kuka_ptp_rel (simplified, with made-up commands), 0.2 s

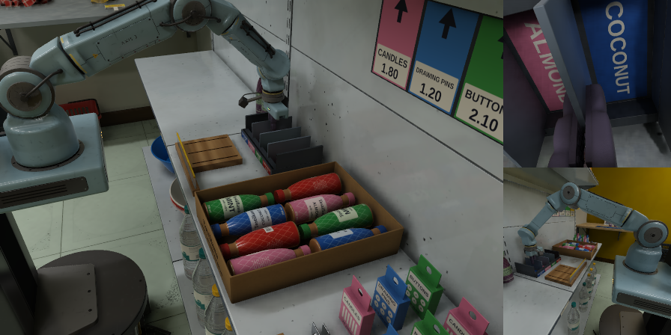R joints 0 64 12 71 -29 54 3, 695 70 58, 1 0 -100, 2 100 0, 3. Torso joints 434. Camera 232 -980 641, 29 79 -54, 94 -35 -1

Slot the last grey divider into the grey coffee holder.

PTP_REL {A1 -0.05, A2 0.57, A3 -0.07, A4 -0.29, A5 0.04, A6 -0.32, A7 0.10}
GRIP(0.0)
